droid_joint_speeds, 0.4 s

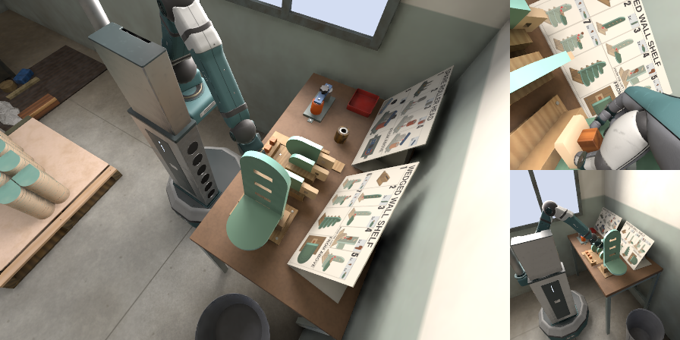R joints 109 23 118 -5 -30, -128 -525 128, -35 -8 -94, 8 -100 5, 21, tips 15 21 124, 16 71 125, 7 43 74. Torso joints 548. Base. Camera -430 -700 900, 40 30 -87, 58 -82 -2

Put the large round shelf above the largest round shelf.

[-0.04, -0.25, 0.06, 0.22, -0.04, 0.80, 0.000, 0.000, 0.000, 0.000, 0.000, 0.000, 0.000, 0.000, 0.000, 0.000, 0.000, 0.000, 0.000]
